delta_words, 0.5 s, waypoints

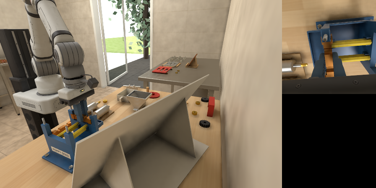R -222 287 468, 0 100 0, -44 0 -90, 14. Base. Camera 1245, -1 39 92, 100 2 0

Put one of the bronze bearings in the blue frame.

R down 10 near 1 tipaway 0 open 11 B500500500
